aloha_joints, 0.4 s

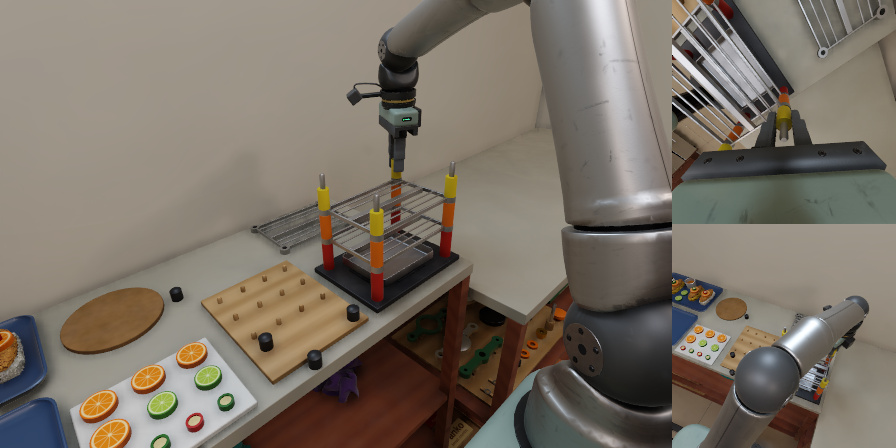R joints 31 24 10 88 -4 67 -80, 534 -213 181, 0 0 -100, 86 -50 0, 20. Torso joints 486. Base. Camera 0 391 471, 69 -55 -47, -65 -76 -5
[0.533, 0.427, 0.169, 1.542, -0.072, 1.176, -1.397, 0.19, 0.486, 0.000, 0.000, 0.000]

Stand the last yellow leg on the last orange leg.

[0.533, 0.429, 0.168, 1.545, -0.072, 1.172, -1.396, 0.00, 0.485, 0.000, 0.000, 0.000]
